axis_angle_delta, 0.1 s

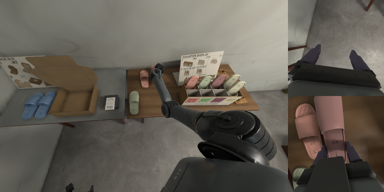R 534 -604 837, 23 -23 -94, -71 -70 0, 62. L 326 328 867, 35 14 -93, -48 -82 -30, 94. Base. Head -49 60. Camera 204 -50 1586, 33 -37 -87, -75 -66 0

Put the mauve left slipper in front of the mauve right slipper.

right position: 0.1 -0.3 1.5; rotation: -0.36 0.02 0.93 5.9; gripper: 5.8
left position: 0.0 0.0 0.0
base: 0.0 0.0 0.0
